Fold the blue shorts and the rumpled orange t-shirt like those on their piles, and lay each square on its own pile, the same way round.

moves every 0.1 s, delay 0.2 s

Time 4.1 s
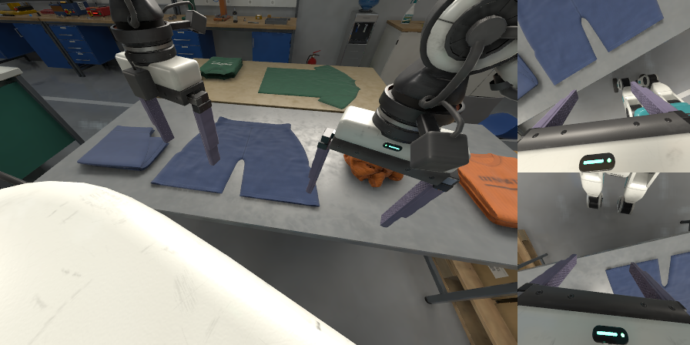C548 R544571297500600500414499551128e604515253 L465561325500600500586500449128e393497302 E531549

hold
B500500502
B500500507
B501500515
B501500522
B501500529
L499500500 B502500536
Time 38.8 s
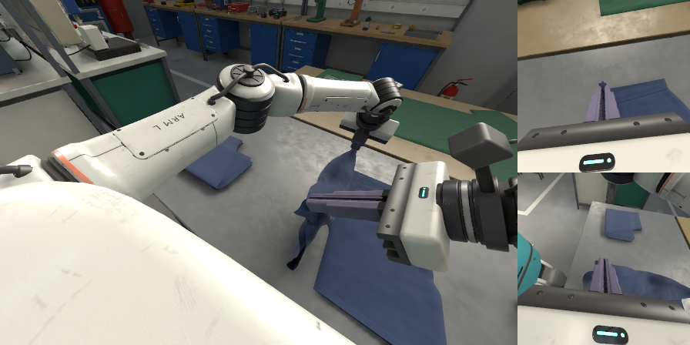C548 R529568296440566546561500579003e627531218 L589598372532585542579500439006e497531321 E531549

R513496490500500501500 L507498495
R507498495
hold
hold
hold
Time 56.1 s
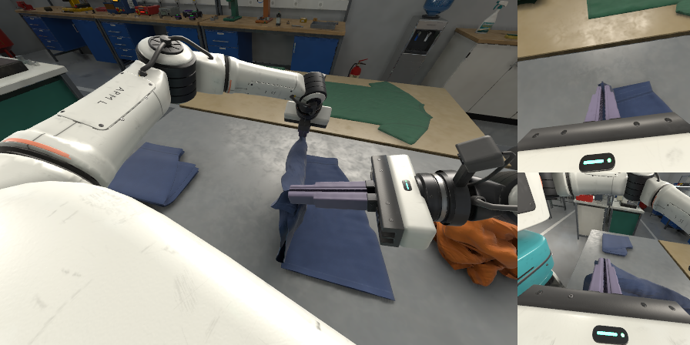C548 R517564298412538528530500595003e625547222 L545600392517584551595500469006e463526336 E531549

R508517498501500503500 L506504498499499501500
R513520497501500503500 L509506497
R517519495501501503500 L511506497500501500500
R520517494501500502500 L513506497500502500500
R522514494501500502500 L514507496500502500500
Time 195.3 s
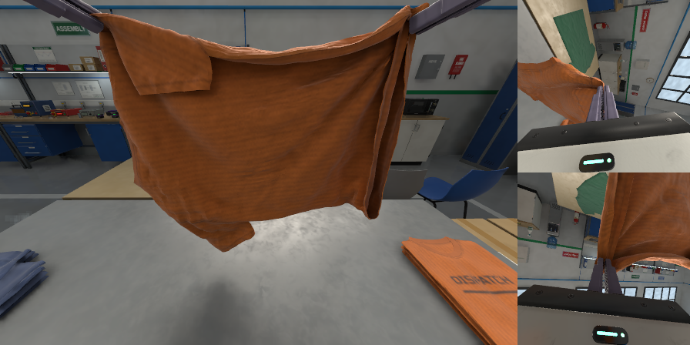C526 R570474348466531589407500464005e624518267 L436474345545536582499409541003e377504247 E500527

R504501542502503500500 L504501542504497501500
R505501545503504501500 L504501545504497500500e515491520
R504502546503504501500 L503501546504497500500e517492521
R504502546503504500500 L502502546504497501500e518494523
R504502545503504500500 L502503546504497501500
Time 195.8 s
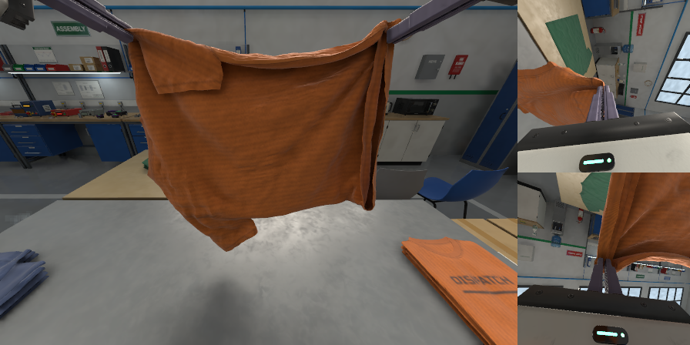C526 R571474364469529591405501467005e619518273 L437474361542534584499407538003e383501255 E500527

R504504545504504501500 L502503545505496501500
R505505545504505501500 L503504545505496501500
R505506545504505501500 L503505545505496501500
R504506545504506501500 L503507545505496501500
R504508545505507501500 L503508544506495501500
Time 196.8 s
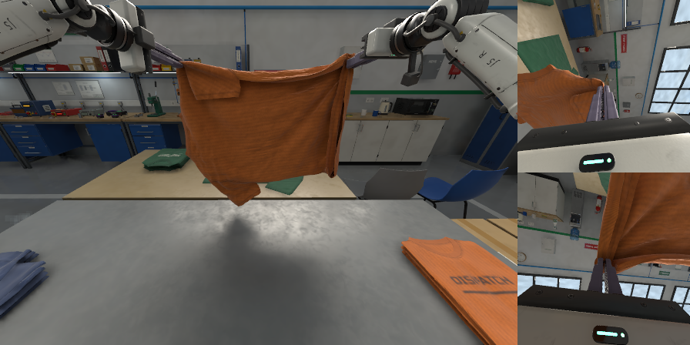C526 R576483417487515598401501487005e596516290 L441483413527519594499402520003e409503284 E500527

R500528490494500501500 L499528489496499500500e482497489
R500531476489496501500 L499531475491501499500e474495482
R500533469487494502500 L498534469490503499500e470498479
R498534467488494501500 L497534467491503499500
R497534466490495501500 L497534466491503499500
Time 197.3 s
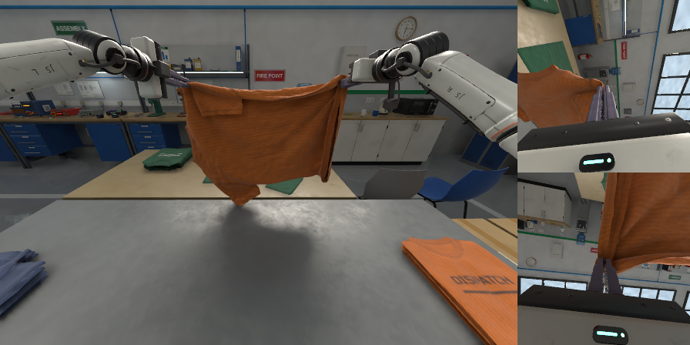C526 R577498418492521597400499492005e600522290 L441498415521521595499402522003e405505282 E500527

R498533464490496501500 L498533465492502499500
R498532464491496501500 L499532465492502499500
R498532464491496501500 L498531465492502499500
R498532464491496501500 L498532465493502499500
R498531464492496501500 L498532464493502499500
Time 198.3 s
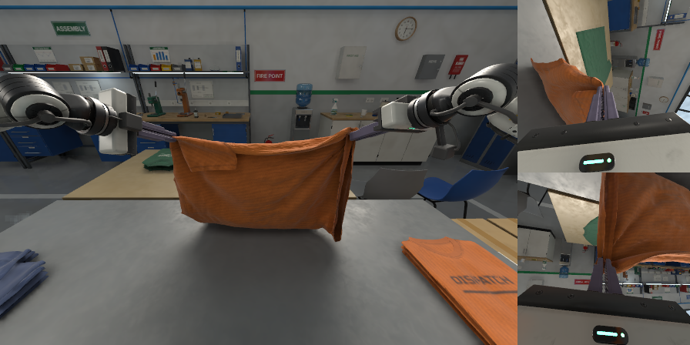C526 R575532382477549584403491479005e627535269 L438532379529544585498411546003e378512257 E500527

R497531464491496501500 L498531465493502499500
R498531464492496501500 L497531465493502499500
R498532464491496501500 L497532465492502499500
R497532465490496501500 L498532465492502499500
R497532465490497501500 L498533465492502499500
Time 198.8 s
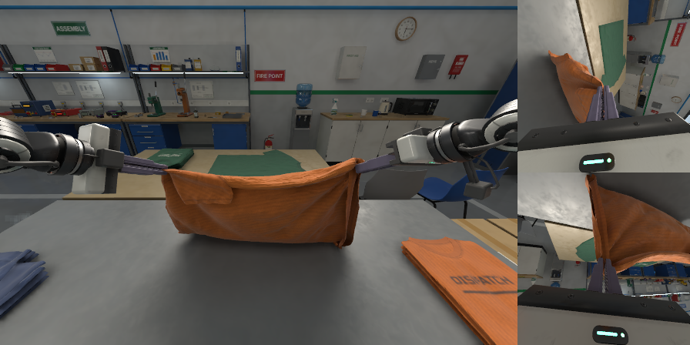C526 R574551360471562573405486474005e634539255 L437551357533553578498418557003e370523245 E500527

R497532465490498502500 L497533465491502499500
R497532465489499503500 L496532465491502498500
R497532465489499503500 L497532465491501498500
R497532465489499502500 L497532465490501498500
R497532465489499502500 L496532465490501498500
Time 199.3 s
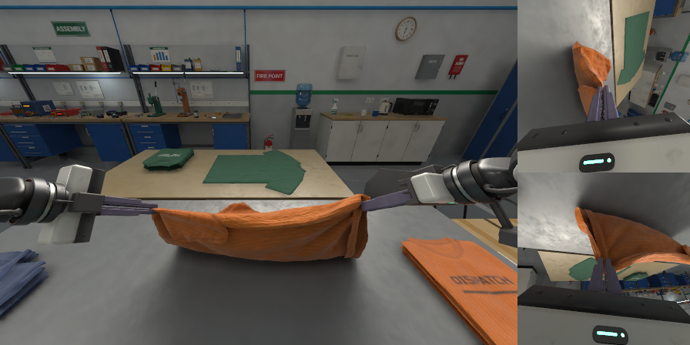C526 R572569341465573559406477473005e638541243 L435569338538563568498428569003e365536232 E500527

R497532464489500503500 L496532465491502498500
R497532464489500503500 L497532464491502498500
R496531465489499503500 L496532464490501498500e504521474
R496531465489499503500 L496532465490501498500e506521475
R496531465489500502500 L496531465491501498500
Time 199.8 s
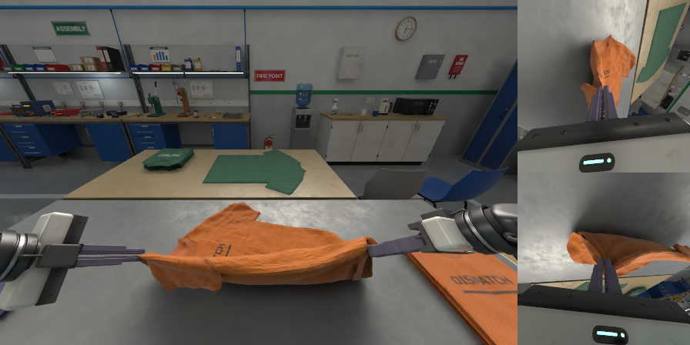C526 R570587321461581543408468478005e640540231 L434587318542572555497440580003e365548218 E500527

R496531464489500502500 L495531465491501498500
R496531464489499502500 L495532464491502498500
R497532464489499503500 L496532464491502498500e511510473
R496531464489500503500 L496531464490501498500e511508476
R496531465489500502500 L495531465490501498500e510504477
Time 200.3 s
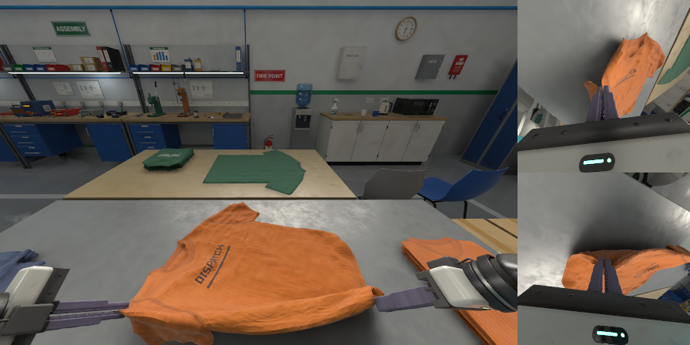C526 R568603303457586527410460484005e641538224 L431603301546578543496453588003e370557202 E500527

R496531465489500502500 L494531465490501498500e510502479
R496530464489499503500 L495531464491501498500e511500480
R496529465489499503500 L496529465491502498500e509499483
R497524473491500502500 L496524472493501499500e507498489
R497517481494500501500 L497517481495501499500e504498493
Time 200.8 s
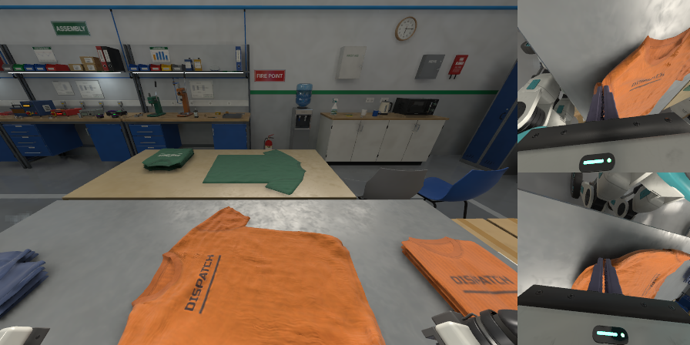C526 R566622281452587507412452493005e641537220 L429622279551582527497471596003e377560188 E500527

R499509489497500500500 L498509490497501500500e501499498
L499503496
L500500499499500500500
hold
hold
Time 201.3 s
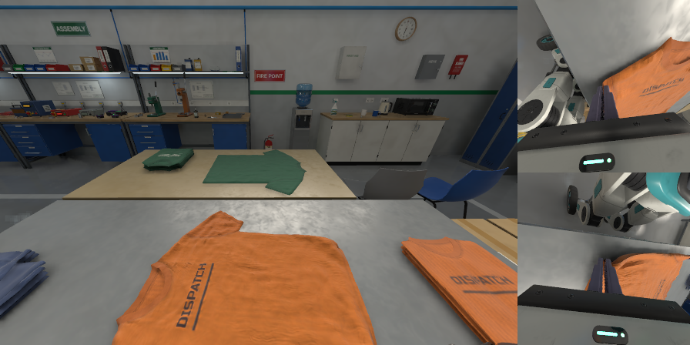C526 R565630272450587499413450498005e641538221 L428630269552583519498479598003e379560184 E500527

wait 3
E500502
E500519
E500548
E500578
E500595
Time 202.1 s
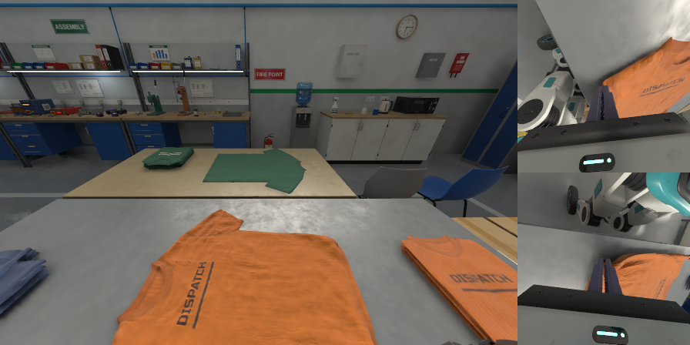C526 R565630272450587499413450498005e641538221 L428630269552583519498479598003e379559184 E500527

E500591
E500566
hold
hold
hold
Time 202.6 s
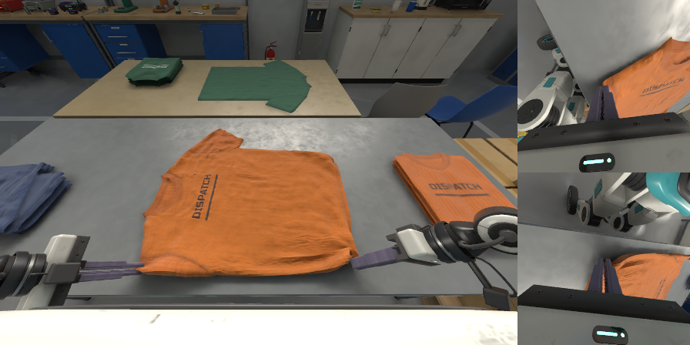C552 R565622278450587498413450498005e641529227 L427621275552583519498479598003e379551189 E500553

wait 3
R500500500500500500520 L500500500500500500522
R500502500 L499502500
R500503500500500500529 L499504499500500500534
R501501499 L499503499
R502498500500500500533 L498500500500500500515
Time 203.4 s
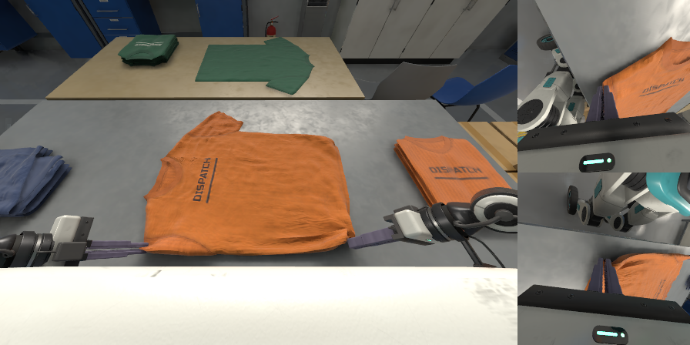C555 R565621279450587498413450498005e641529228 L427621276552583519498479598005e379550190 E500556

R505495500 L495496500
R509492500500500500503 L492492499
R516486499e498494483 L487487498
R520481499500500500504 L483482497499500500504
R517480500500502500500 L485480497499500501500e503499495
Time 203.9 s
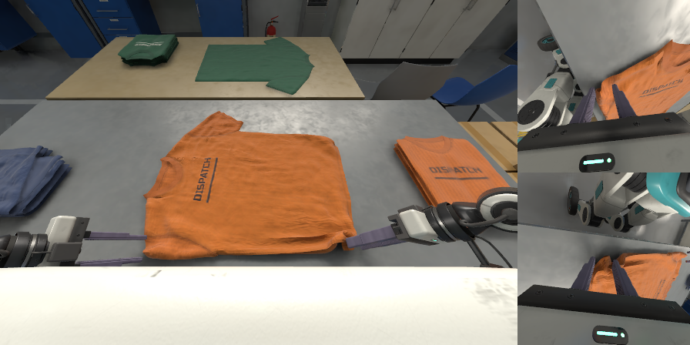C555 R566620279450587498413450498042e640527226 L426621275552583519498479598041e379550189 E500556

R513482501500504498500 L488481499499500503500e501499498
R508484504499509496500 L492482504497500507500e492494509
R504485507499514494500 L494484509495500510503e484491521
R501485510499515493500 L496485514495499511500
R501486512498515492504 L497485517495499511500
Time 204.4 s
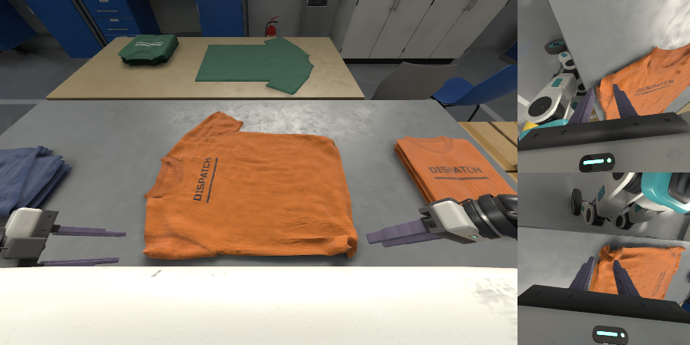C555 R575609280453588502412453505045e639523216 L418610275548586517498481598045e379548189 E500556

R501488513498516493500 L498487518495500511500
R500491514498516493500 L498489519495500511500
R499493513497516493500 L498492518496500510500
R498494512496516494500 L500494518497500508500
R494495511494515495500 L502495518497501506500
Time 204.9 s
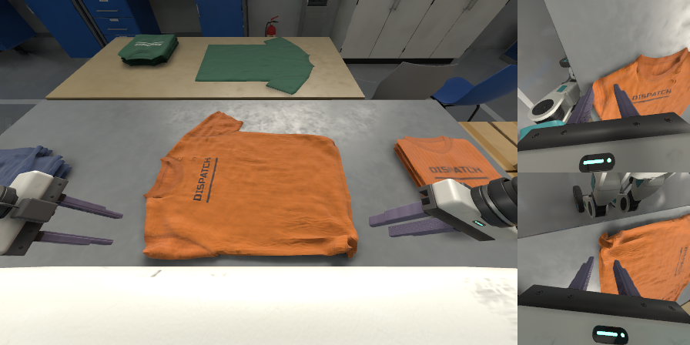C555 R576602286468594511412466533049e639524218 L416602284528596508501491600048e368541209 E500556

R491496511494515496500 L503496519498501505500
R490496511494516495500 L504497519498501504500
R490497510494516495500 L504497517498501505500
R491498508493516496500 L503498513498501505500
R494499505494515496500 L502499509498500504500
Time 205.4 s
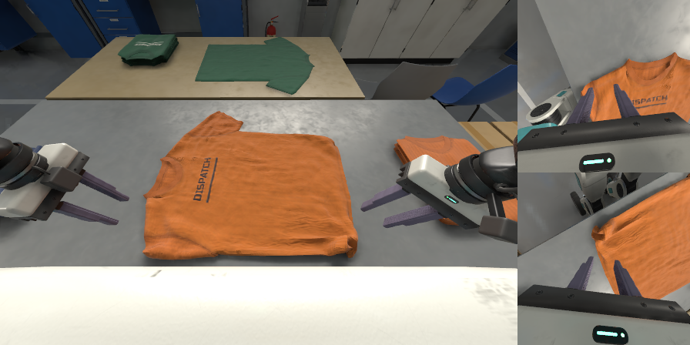C555 R572599292481598508423480560049e641531236 L417599294516599502503497600048e365533230 E500556

R496500503496514498500 L501500506499500502500
R497500502497514500500 L501500503
R498500500498514500500 L501500502
R498500501498514500500 L500500502
R498500501498513500500 L500500502
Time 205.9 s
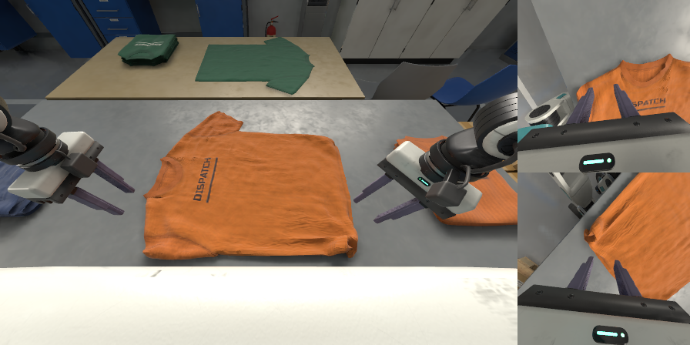C555 R569599295488599503443491581049e638536250 L418599299510599499504501600048e365530240 E500556

R499500501498513500500 L500500502
R499501501498514500500 L500500502
R499501501498514500500 L500500502
R499500500498513500500 L501501502
R499500500498513500500
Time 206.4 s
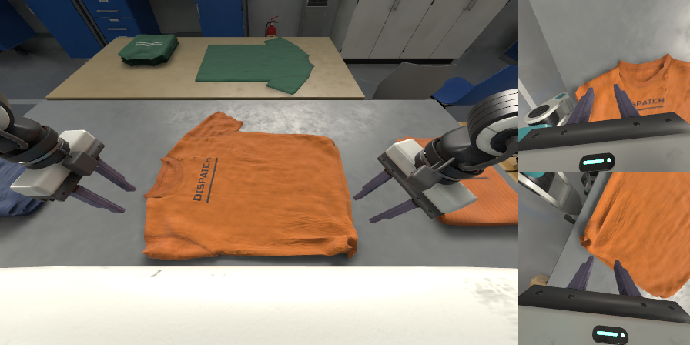C555 R568599296489599502466494594049e638537252 L418599300510599499504500600048e366529241 E500556

R499501501498513500500
R499501501498513500500e500498502 L500501501
R500501500498514500500
R500501500498513500500 L500501500
R500501499499507500500
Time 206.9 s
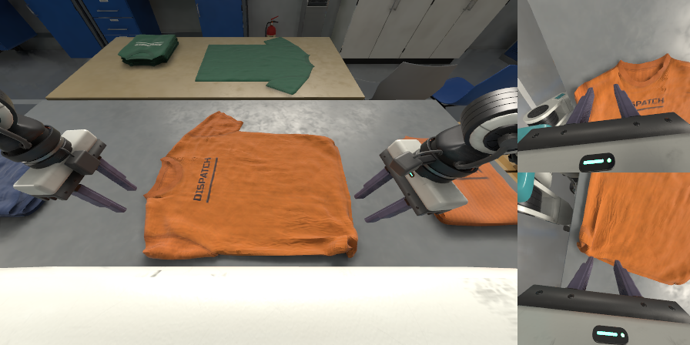C555 R568599296489599501489498599049e637538254 L418599301510599499504500600048e366529242 E500556

R500500500500502500500
R500500500
hold
R500501500500500500503 L500501500500500500504
R500505500 L501505501
R500510500500500500509 L502510501500500500510
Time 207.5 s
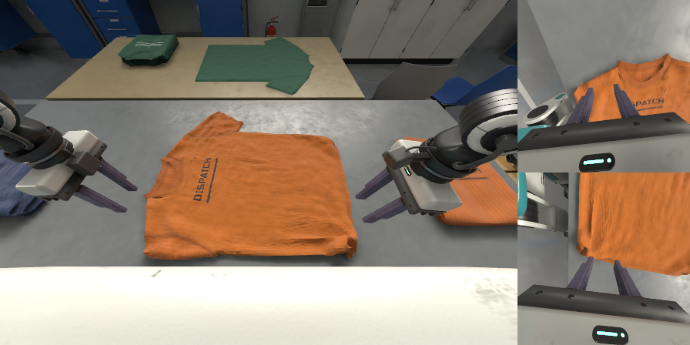C555 R568600296489599501504500600049e637538254 L418600301510599499504500600048e366529242 E500556

R500516501 L503516501500500501500
R499520502500500499515 L504521501500500501506
R499522502 L504522501
R500523501500500499505 L504522501501500500506
R500523500 L503523501501500501500
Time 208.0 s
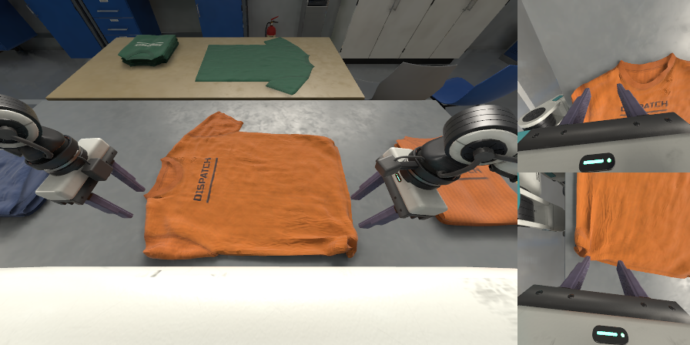C555 R567607296490599500504500600064e637540254 L420607301509600499504501600064e366530244 E500556

R500523500500499499500 L502523500
R500523501 L502523500
R500522500 L501522501e502500508
R500517500 L500518500
R500512500 L500512500
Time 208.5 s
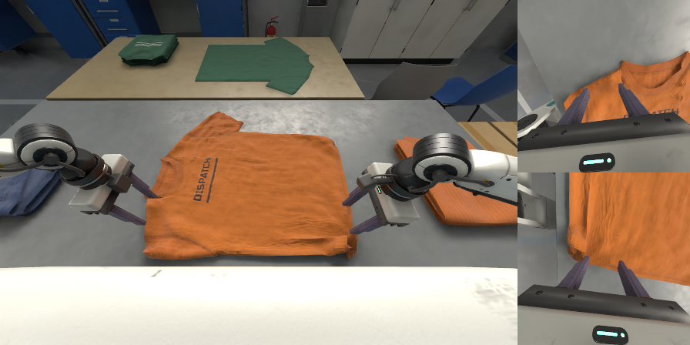C555 R567620296491600500503500600069e636544256 L421619301508600500504500600070e367531248 E500556

R500507500 L500506500
hold
L500500500
hold
hold
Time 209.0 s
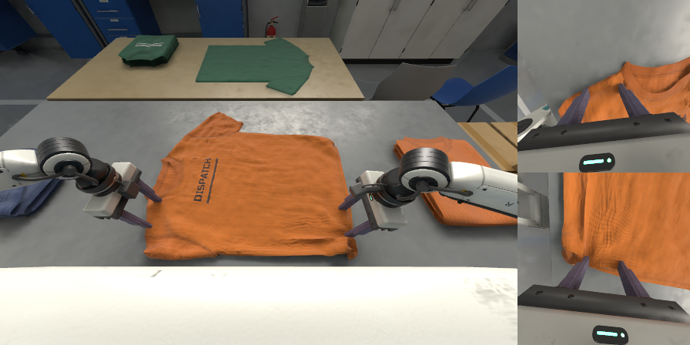C555 R567626296491600500503500600069e635546256 L421626302508600500504500600070e367532251 E500556

R500501500 L500501500
R500502500 L500503500
R500503500 L500504500
R500504500 L500504500
R500504500 L500503500
R500503500 L500503500
R500504500 L500504500
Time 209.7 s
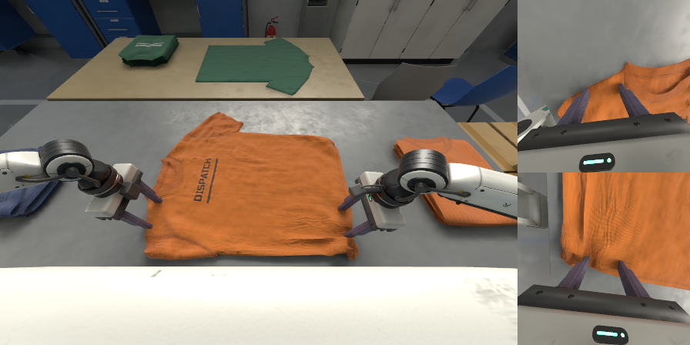C555 R567627296491600500503500600069e635547256 L421628302508600500504500600070e368532251 E500556

R500504500500501500493 L500503500500500500493
R500503500
L500503500499500500492
hold
R500503500500500500494 L500502499499500500495
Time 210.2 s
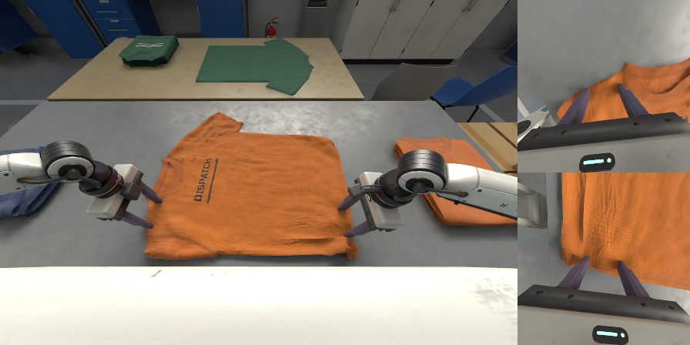C555 R567628297491600500503500600063e635547256 L421628302508600501504499600063e368532251 E500556

hold
R501503500500500500493 L500503499499500500493
R501502500
R501503500500500500494 L500503498499499500494
hold
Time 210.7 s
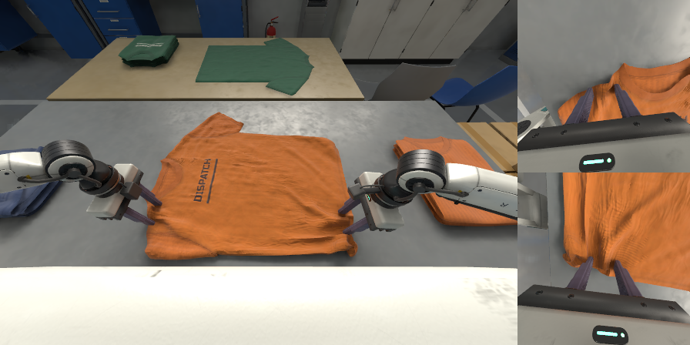C555 R567628296491600500503501600050e635547256 L421628302508600500504499600051e368532252 E500556

R501503500501500500494 L500502498499500499494
hold
R501503500500500500493 L500503499499500500493
hold
R500503501 L500504498
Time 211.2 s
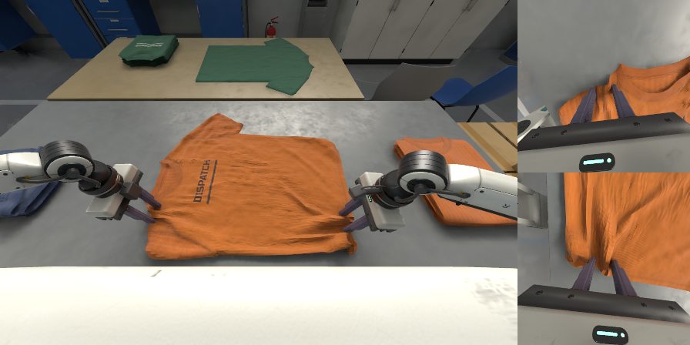C555 R567628296491600500503500600039e635547256 L421628302509600501504499600039e368532251 E500556

hold
R501503501500501499494 L500504498499500500494
hold
R500503501500500500494 L500504498499500500494
hold
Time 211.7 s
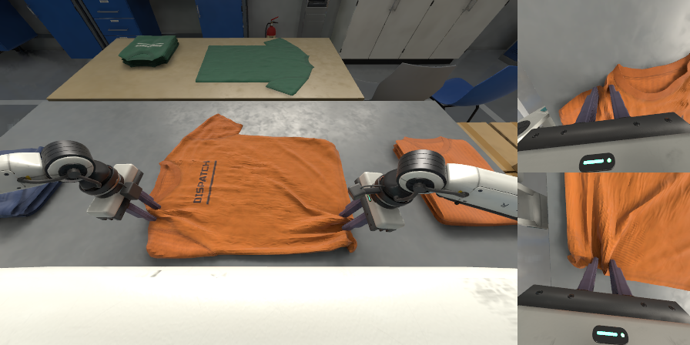C555 R567628296491600500503501600027e635547256 L421628302508600501504499600027e368532251 E500556

R501503501501500500493 L500504498499500500493
hold
R501503500500500500492 L500504498498500499493
R501504500500500500492 L500503498498499499493
hold
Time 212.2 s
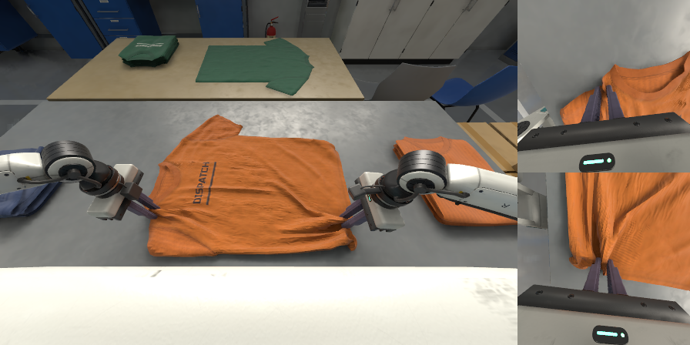C555 R567628297491600500503500600007e635547256 L421628302508600501504498600007e368533251 E500556

L500504498499500500500
R500503500
hold
hold
R500504500
hold
hold
hold
R501503500
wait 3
R500504500
hold
L500505498
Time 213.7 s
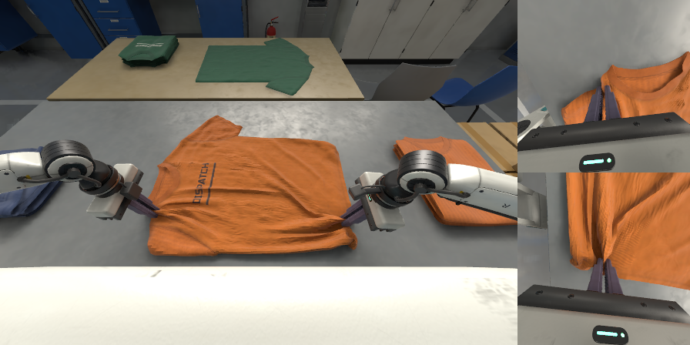C555 R567628297491600501503500600006e635547256 L421628302509600501503499600007e368532251 E500556

hold
L500504498
hold
hold
R500503500
hold
hold
hold
R500504500
hold
hold
L500505498
hold
R500503500
L500504498
R500504500
hold
hold
hold
hold
R500503500
L500505498
hold
R500504500 L499504498
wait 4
R501503500
hold
R500504500
hold
hold
hold
R500496500 L500497499
R501487501 L499488499
R501476503500500501495 L499476502499500499495
R500468503 L500467502
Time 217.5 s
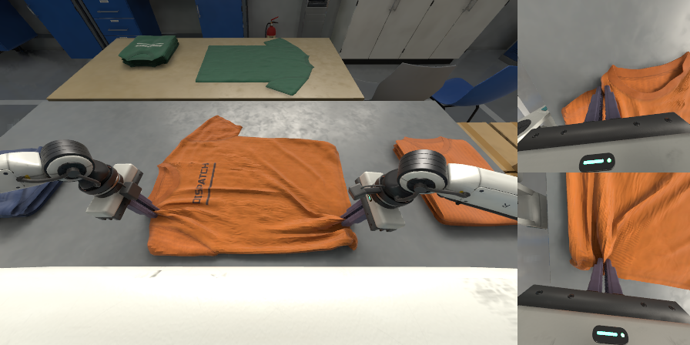C555 R567627297491600500503500600006e635547256 L421628302509600500503499600007e368532251 E500556

R500465504 L500465502500500499500
R500465504500500501500 L500465502500500499500
R500466504500500502500 L500465503500500498500
R500466505501500502500 L500465504501500498500
R500466507 L499466504501499498500
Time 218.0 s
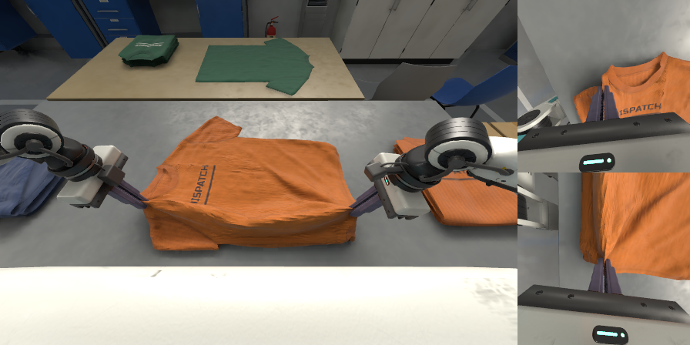C555 R567610298489599501503500600004e636542255 L421610303510599500503500600004e366530246 E500556

R500466507501499501500 L500466504501499498500
R500466507502499502500 L500466505501500498500
R500466508502500502500 L500466505501500499500
R500466508502500502500 L500466504501500499500
R500466507501499502500 L500466504501499498500
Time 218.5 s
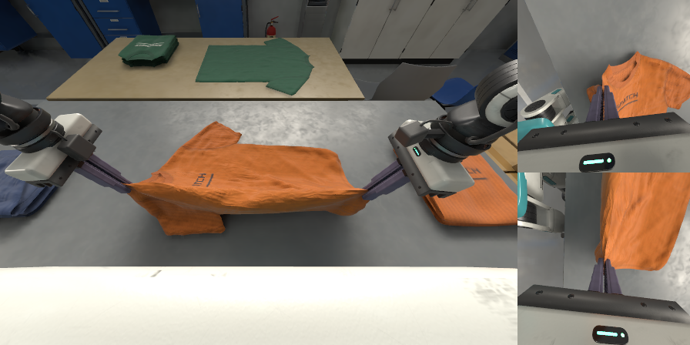C555 R567593301487599503502498600004e636537256 L421593305514599502502498600004e366528244 E500556

R500465506501499502500 L500466504502499498500
R500465506502500502500 L500466504502500498500
R500466506502500501500 L500465503501500498500
R499466505502499501500 L500465503501500498500
R499465503501499502500 L500465502501500498500
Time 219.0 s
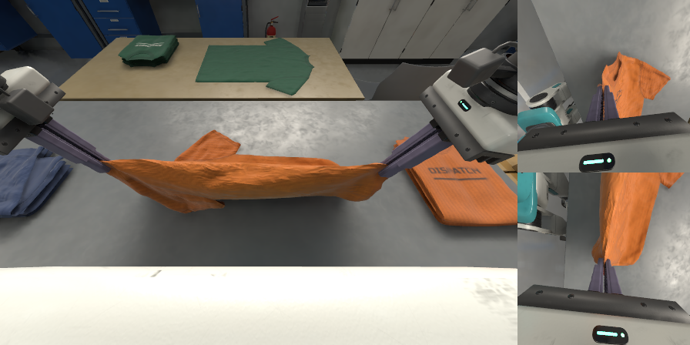C555 R567571305482598506502494600004e635534260 L421571307518598505502494600004e366525245 E500556

R500465502501500502500 L500465501501500498500
R500465501502499502500e496486507 L500465501502499498500e503488503
R500465501502499502500e498481502 L500466500502499499500
R500465500502499502500e498478500 L500465499502500499500
R500465500503499502500e498477498 L500465499502500498500
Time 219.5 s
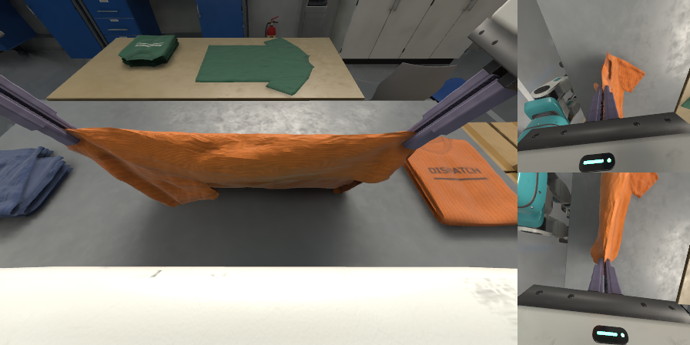C555 R567551307479597508501491600004e632528266 L421551308522597508501492600004e368520248 E500556

R500465500e497476498 L500465499502500498500
R500465500502499502500e496477498 L500465498502499498500
R500465500503499502500e496478497 L500465497503499498500
R500465500503499502500e495477496 L500465496
R500465499502499502500e494476496 L500465496502500499500e506480500
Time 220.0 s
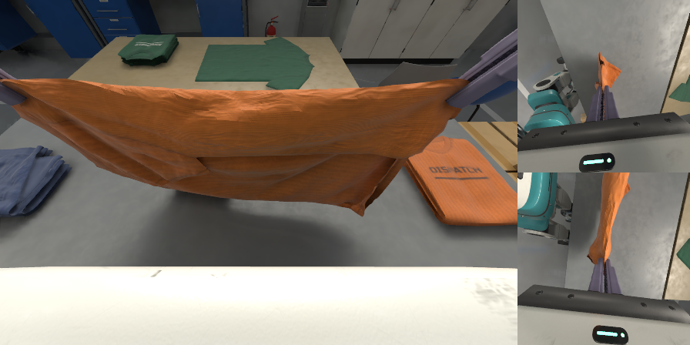C555 R567531307475596512499488599004e630514266 L421531308525596512500488599004e370512251 E500556

R500465499502500502500e493476495 L501465497502500498500e507474492
R500466499503500502500e493477495 L500465496503499498500e508472488
R500465499503499501500e492475493 L500465495503499498500e509472486
R500465499502499501500e491472489 L500465494503500498500e510472485
R500467499502499502500e491473486 L500467494e512472485
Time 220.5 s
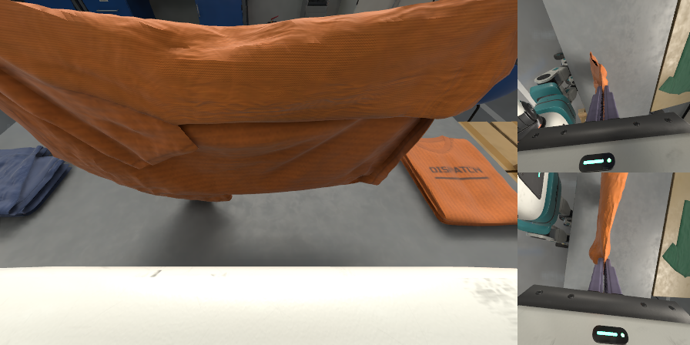C555 R567511307472595516499483599004e627501263 L421511305528595516499484599004e374500249 E500556

R500473499503499502500e492479487 L500473495502499499500e511477487
R500481499e494485491 L500481497e509484490
R500490500e496492495 L500490499e505492495
L500497500e502497498
hold
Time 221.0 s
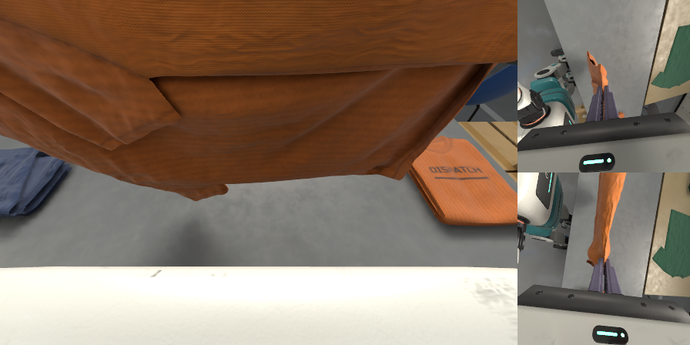C555 R567496306469593518497480598004e622489258 L421496303530593520497480598004e380487242 E500556

hold
hold
hold
hold
hold
